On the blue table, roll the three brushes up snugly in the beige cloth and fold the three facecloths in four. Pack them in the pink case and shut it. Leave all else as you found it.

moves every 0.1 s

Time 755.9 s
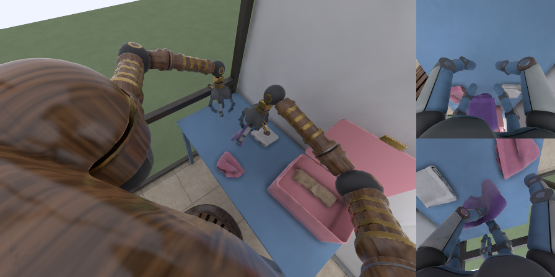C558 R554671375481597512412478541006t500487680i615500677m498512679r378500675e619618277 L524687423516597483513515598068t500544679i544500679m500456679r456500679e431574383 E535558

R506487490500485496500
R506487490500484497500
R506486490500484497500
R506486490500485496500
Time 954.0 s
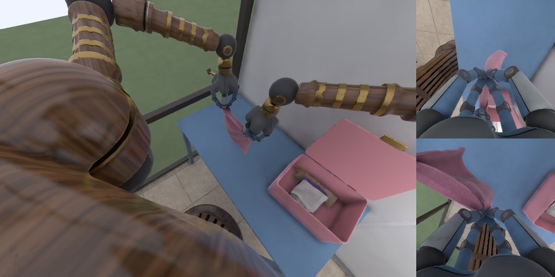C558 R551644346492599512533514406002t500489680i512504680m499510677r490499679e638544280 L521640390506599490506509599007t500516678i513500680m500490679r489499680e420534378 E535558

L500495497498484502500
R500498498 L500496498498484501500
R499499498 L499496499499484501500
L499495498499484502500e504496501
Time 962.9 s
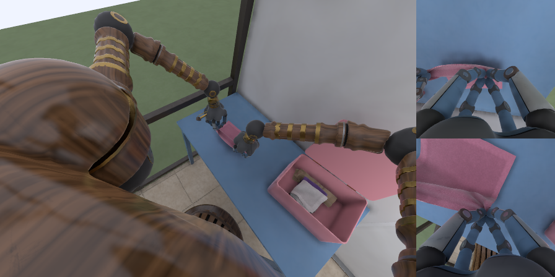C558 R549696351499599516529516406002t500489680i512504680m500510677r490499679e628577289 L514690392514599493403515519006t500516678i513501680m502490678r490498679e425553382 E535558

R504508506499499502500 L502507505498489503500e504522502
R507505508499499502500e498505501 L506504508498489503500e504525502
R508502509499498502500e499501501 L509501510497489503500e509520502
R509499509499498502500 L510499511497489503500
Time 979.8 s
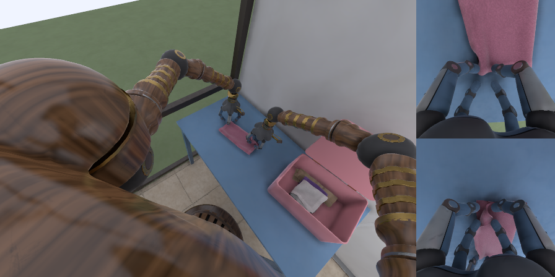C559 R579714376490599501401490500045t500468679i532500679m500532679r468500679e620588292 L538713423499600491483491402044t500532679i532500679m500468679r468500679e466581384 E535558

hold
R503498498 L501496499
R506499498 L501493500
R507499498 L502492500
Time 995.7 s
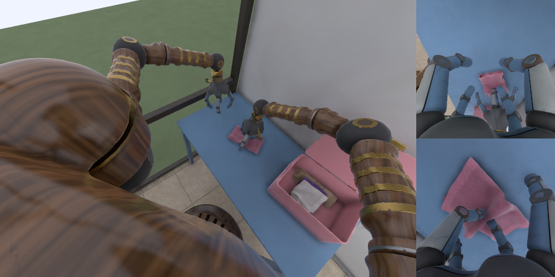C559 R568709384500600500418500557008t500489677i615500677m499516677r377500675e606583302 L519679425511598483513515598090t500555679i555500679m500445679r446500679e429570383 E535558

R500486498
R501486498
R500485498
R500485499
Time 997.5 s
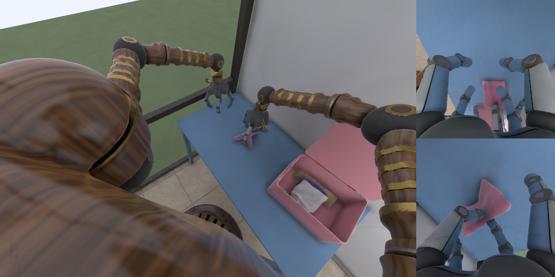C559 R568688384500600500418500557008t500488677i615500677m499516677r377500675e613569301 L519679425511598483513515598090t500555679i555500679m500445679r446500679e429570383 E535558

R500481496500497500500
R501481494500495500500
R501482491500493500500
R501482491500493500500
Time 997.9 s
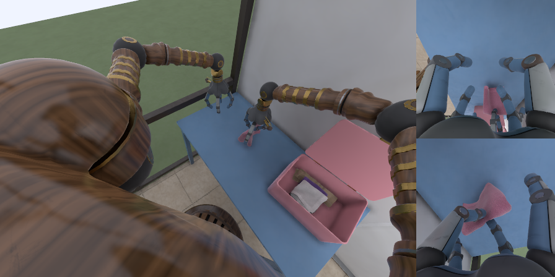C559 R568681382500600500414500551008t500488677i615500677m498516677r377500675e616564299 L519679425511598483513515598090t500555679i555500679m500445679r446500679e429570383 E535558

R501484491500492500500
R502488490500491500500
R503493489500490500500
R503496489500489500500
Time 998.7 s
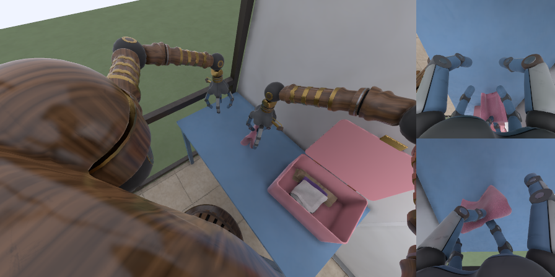C559 R570676373500600500402500520007t500489677i615500677m497515676r377500675e623558295 L519679425511598483513515598090t500555679i555500679m500445679r446500679e429570383 E535558

R503495489500489500500
R503495489500489500500
R503496489500489500500
R502496489500489500500
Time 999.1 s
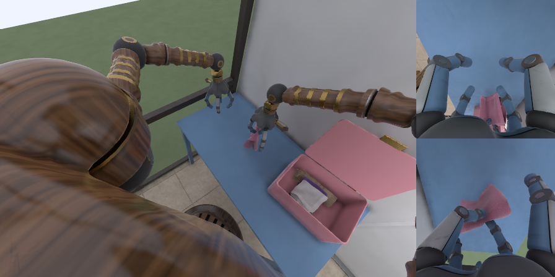C559 R571675370500600500400500505007t500489677i615500677m496515676r377500675e626557292 L519679425511598483513515598090t500555679i555500679m500445679r446500679e429570383 E535558

R503496489500489500500
R503496489500489500500
R503495489500489500500
R503495489500489500500
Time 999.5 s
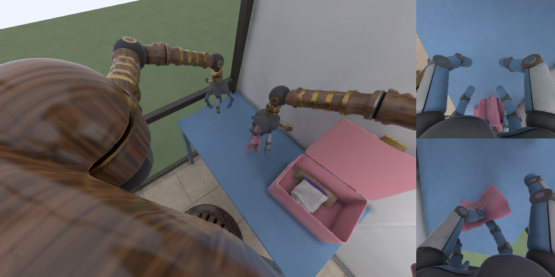C559 R573673365500600500401500486007t500489677i615500677m496515676r377500675e629555290 L519679425511598483513515598090t500555679i555500679m500445679r446500679e429570383 E535558

R503495489500489500500
R502496489500489500500
R503496490500489500500
R503497490499489500500
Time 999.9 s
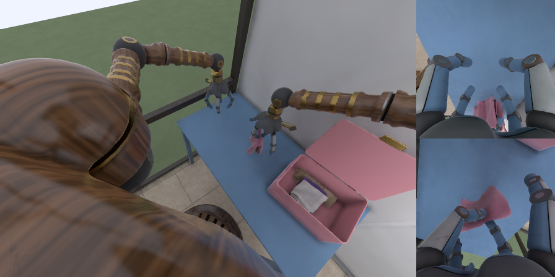C559 R574672361500600500405500469006t500489677i615500677m495515676r377500675e631553287 L519679425511598483513515598090t500555679i555500679m500445679r446500679e429570383 E535558

R503498490500489500500
R503498490500489500500
R503497490500489500500
R503497490500489500500
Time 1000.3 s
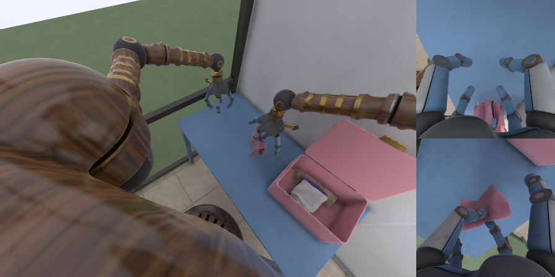C559 R575672357500600500412500453006t500489677i615500677m495515676r377500675e634553285 L519679425511598483513515598090t500555679i555500679m500445679r446500679e429570383 E535558

R503497489500489500500
R503497490500489500500
R503497490500489500500
R503498490500490500500
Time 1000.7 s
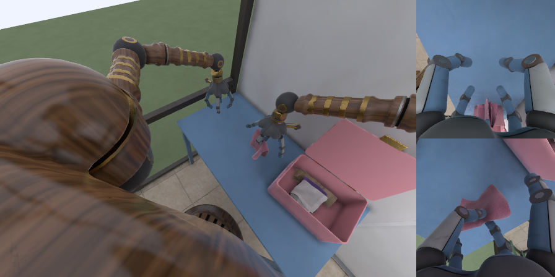C558 R576672354500600500420500441006t500489677i615500677m495515676r377500675e636551283 L519679425511598483513515598090t500555679i555500679m500445679r446500679e429570383 E535558

R503498490500490500500
R503497490500489501500
R503497491500489501500
R502498494500494500500
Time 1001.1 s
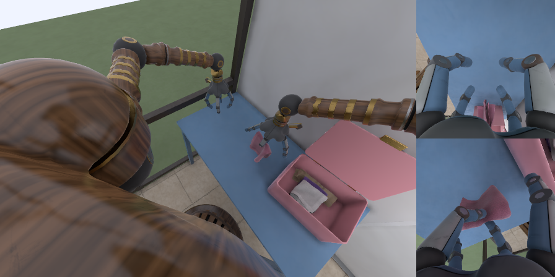C558 R577671350499600500430500428006t500489677i615500677m494515676r377500675e638551280 L519679425511598483513515598090t500555679i555500679m500445679r446500679e429570383 E535558

hold
R500498498
hold
R500498498500499500500
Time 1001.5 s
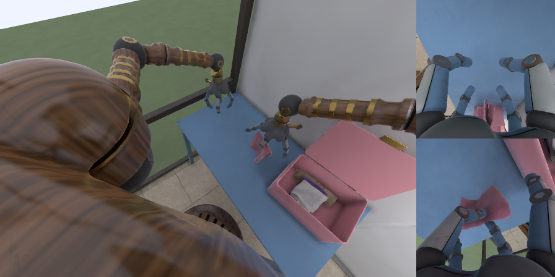C559 R577671350500600500431500428006t500489677i615500677m494515676r377500675e638550280 L519679425511598483513515598090t500555679i555500679m500445679r446500679e429570383 E535558

hold
hold
hold
hold
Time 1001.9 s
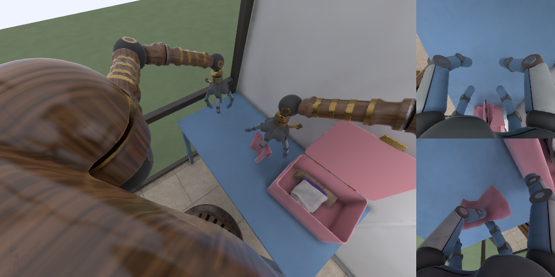C558 R577671350500600500432500427006t500489677i615500677m494515676r377500675e638550280 L519679425511598483513515598090t500555679i555500679m500445679r446500679e429570383 E535558

hold
hold
hold
hold
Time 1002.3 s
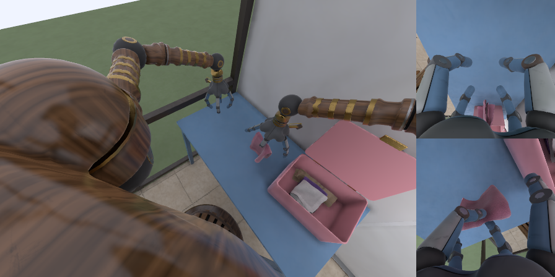C558 R577671350500600500432500427006t500489677i615500677m494515676r377500675e638550280 L519679425511598483513515598090t500555679i555500679m500445679r446500679e429570383 E535558

hold
hold
hold
hold
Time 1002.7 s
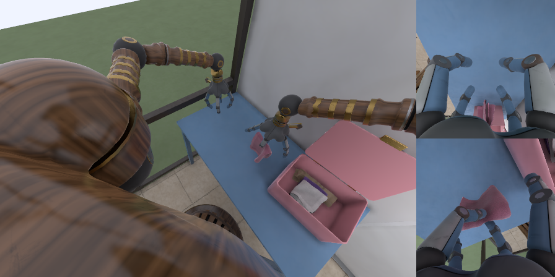C558 R577671350500600500432500427006t500489677i615500677m494515676r377500675e638550280 L519679425511598483513515598090t500555679i555500679m500445679r446500679e429570383 E535558

hold
R504489495501498499500
R508480491501496499500
R509477490501495499500
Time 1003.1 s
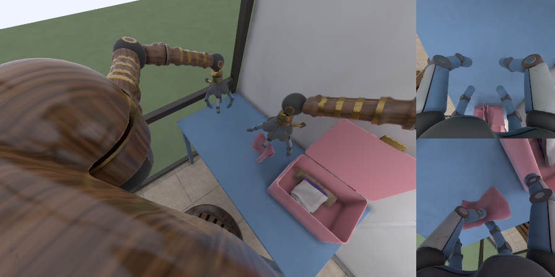C559 R580666348501600501435501424006t500489677i615500677m494515676r377500675e640547278 L519679425511598483513515598090t500555679i555500679m500445679r446500679e429570383 E535558

R508477490501495499500
R509477490501495499500
R509477490501495498500
R510479489501495498500
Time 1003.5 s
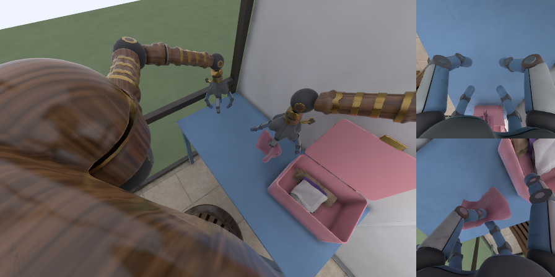C558 R583658345503600503440504420006t500489677i615500677m494515676r377500675e643539272 L519679425511598483513515598090t500555679i555500679m500445679r446500679e429570383 E535558

R510479489501495499500
R513482487501495499500
R514484485501495498500
R515485485501495498500
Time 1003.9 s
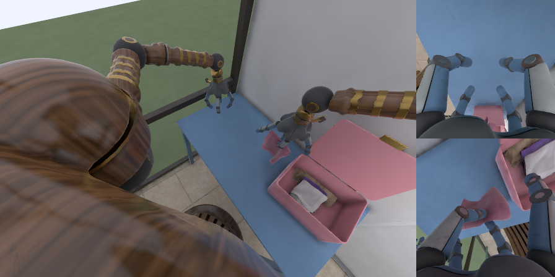C558 R588650340505600505446507416006t500489677i615500677m494514676r377500675e646532265 L519679425511598483513515598090t500555679i555500679m500445679r446500679e429570383 E535558

R515485485501494498500
R515485485500494498500
R516485485500494498500
R516487485501495498500
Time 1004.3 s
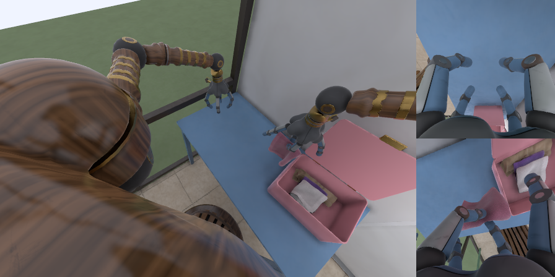C558 R596644333508599507455510411006t500489677i615500677m494514676r377500675e649526257 L519679425511598483513515598090t500555679i555500679m500445679r446500679e429570383 E535558

R516489485501495498500e511502480
R517492484501495498500e515514478
R518496483501495498500e513512479
R519498483501496498500e509504481
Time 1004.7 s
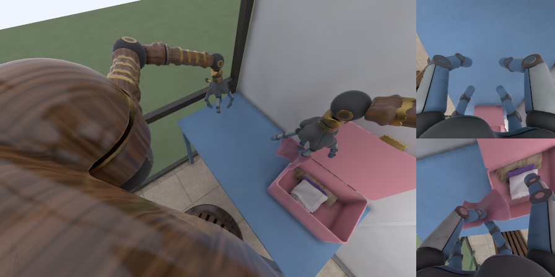C558 R603641327510599510463513408006t500489677i615500677m494514676r377500675e654526246 L519678425511598483513515598090t500555679i555500679m500445679r446500679e428570383 E535558

R518499482501496498500
R518498483500496497500
R518498483500495497500
R519498483501495498500
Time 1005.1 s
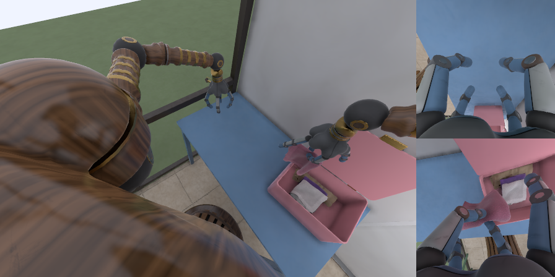C558 R612641320513598511470515406006t500489677i615500677m494514676r377500675e657524237 L519678425511598483513515598090t500555679i555500679m500445679r446500679e429570383 E535558

R519499482501496498500e510510476
R519498483501496498500e512519475
R518498483501496498500e510513475
R519498483501496498500e505504478
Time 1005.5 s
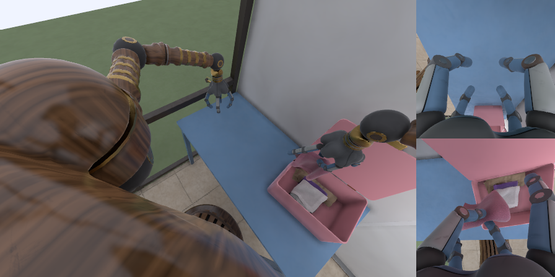C558 R619641314515598513475517405006t500489677i615500677m494514676r377500675e661527225 L519678425511598483513515598090t500555679i555500679m500445679r446500679e428570384 E535558

R518499483501495498500
R518499484501495497500
R519499484501496496500
R520500485501496496500
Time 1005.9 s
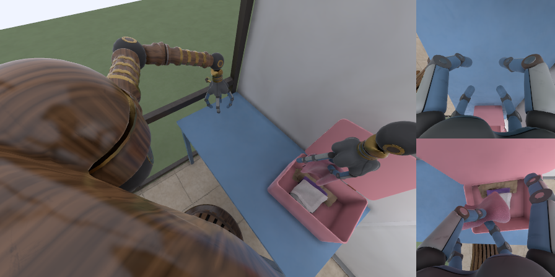C558 R629641306519597516484519403006t500489677i615500677m493514676r377500675e662525214 L519678425511598483513515598090t500555679i555500679m500445679r446500679e429570384 E535558

R519501485502495496500
R519501485502495496500
R519500484502496496500
R519501484502496495500e504511476
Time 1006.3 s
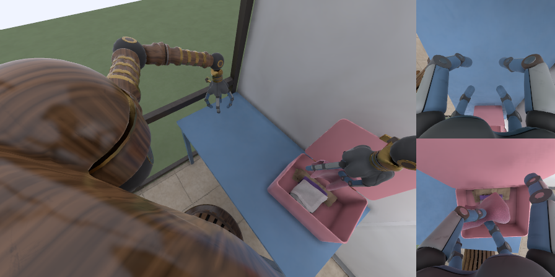C558 R636642301522595520491522403006t500489677i615500677m493514676r377500675e661524204 L519678425511598483513515598090t500555679i555500679m500445679r446500679e428570384 E535558

R518501486502495495500e506521473
R511500491e504518485
R504499496
hold
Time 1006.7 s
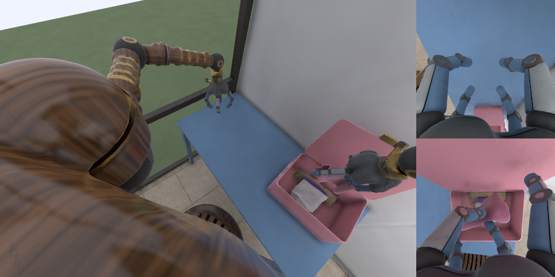C558 R642643298525594523496524403006t500489677i615500677m493514676r377500675e662530196 L519678426511598483513515598090t500555679i555500679m500445679r446500679e428570384 E535558

hold
hold
hold
R499498499
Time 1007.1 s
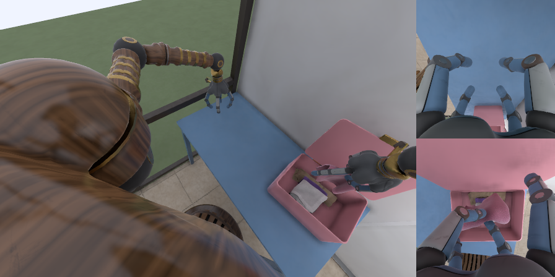C558 R642643297526594522496524403006t500489677i615500677m493514676r377500675e663529196 L519678425511598483513515598090t500555679i555500679m500445679r446500679e429570384 E535558

hold
R499498500
hold
hold
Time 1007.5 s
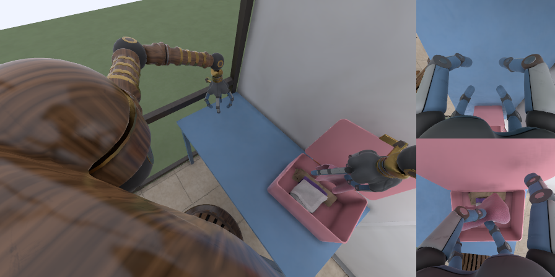C558 R641643298526594522496524403006t500489677i615500677m493514676r377500675e663529196 L519678425511598483513515598090t500555679i555500679m500445679r446500679e429570384 E535558

hold
hold
hold
hold
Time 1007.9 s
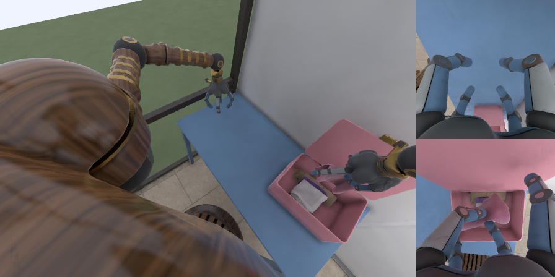C558 R641643298526594522496524403006t500489677i615500677m493514676r377500675e663529196 L519678425511598483513515598090t500555679i555500679m500445679r446500679e429570384 E535558

hold
hold
hold
hold
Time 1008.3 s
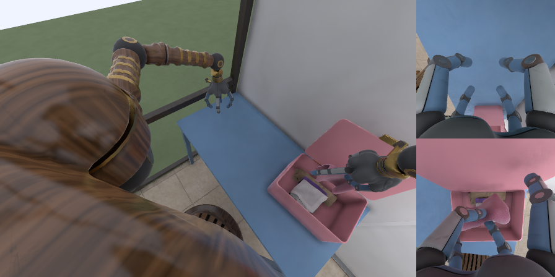C558 R641643298526594522496524403006t500489677i615500677m493514676r377500675e663529196 L519678425511598483513515598090t500555679i555500679m500445679r446500679e429570384 E535558

hold
hold
hold
hold
hold
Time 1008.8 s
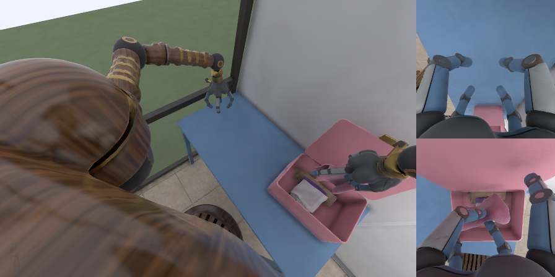C558 R641643298526594522496524403006t500489677i615500677m493514676r377500675e663529196 L519678425511598483513515598090t500555679i555500679m500445679r446500679e429570384 E535558

R500505499502501499500
R500512499503503499500
R501515499504504499500
R501515499504504498500
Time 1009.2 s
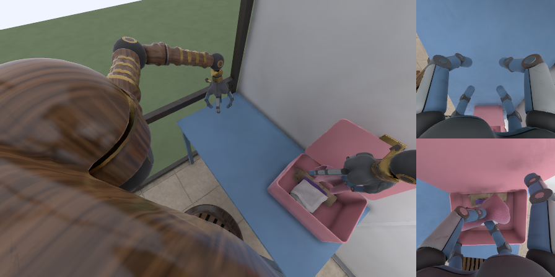C558 R642647298527593524493527404006t500489677i615500677m493514676r377500675e664535196 L519678425511598483513515598090t500555679i555500679m500445679r446500679e429570384 E535558

R500515499504504498500
R500514500505504498500
R500514499504504498500
R501514499504504498500
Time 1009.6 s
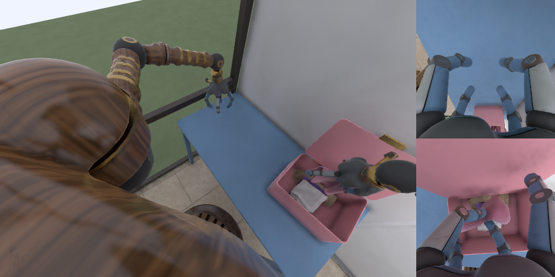C558 R642655298532590528487534407006t500488677i615500677m494513676r377500675e666545195 L519678425511598483513515598090t500555679i555500679m500445679r446500679e429570384 E535558

R502513500505505498500
R503512500506505498500
R503511501506505498500e501525499
R504511501506506498500e501524501
